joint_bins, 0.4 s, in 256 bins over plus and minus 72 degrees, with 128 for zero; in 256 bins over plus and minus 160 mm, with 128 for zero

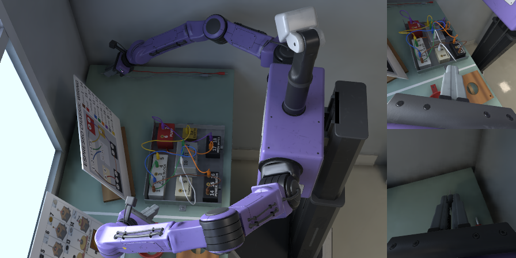R joints 87 35 54 48 -80 -16 -152, 776 -385 39, 75 0 -67, 0 -100 0, 10. L joints 148 43 1 93 38 -105 84, 428 291 237, -35 -74 -57, -91 42 0, 0. Torso joints 702. Base. Camera 164 906 1624, 11 -55 -83, -99 -15 -3

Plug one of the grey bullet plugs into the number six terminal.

149 126 132 142 160 64 141 1 128 128 128 128 128 128 128 1 128 128 128 128
